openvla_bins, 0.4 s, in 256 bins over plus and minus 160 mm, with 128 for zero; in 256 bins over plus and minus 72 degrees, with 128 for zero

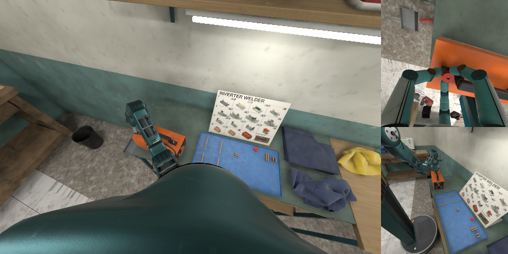R -295 9 770, -1 54 84, 80 50 -32, 23, tips 0 -16 149, 18 10 151, -20 11 151. Base. Camera 804, 0 -54 -84

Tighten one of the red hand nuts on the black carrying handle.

126 132 126 128 102 86 69 128 118 131 140 134 132 116 135 132 128 128 128
